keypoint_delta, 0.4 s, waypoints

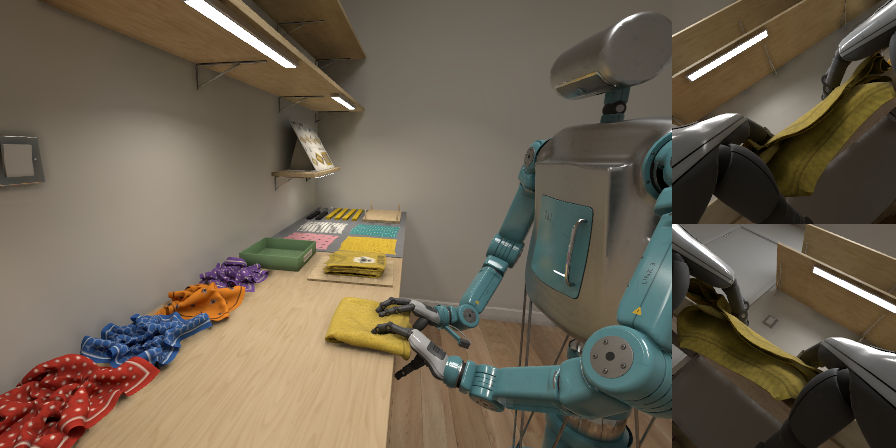R 155 472 818, -86 49 -16, -48 -87 -8, 96, tips 15 -12 123, 21 102 125, 4 106 125. L 132 470 705, -75 49 44, 43 87 -25, 96, tips 15 12 123, 21 -100 126, 4 -106 125. Base. Camera 1220, 0 22 98, 100 -1 0

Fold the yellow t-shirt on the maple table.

R501490500501498501502507501t500501500i499487503m500498500 L501489499500498500502507499t500499501i500508502m500501500 B500500500
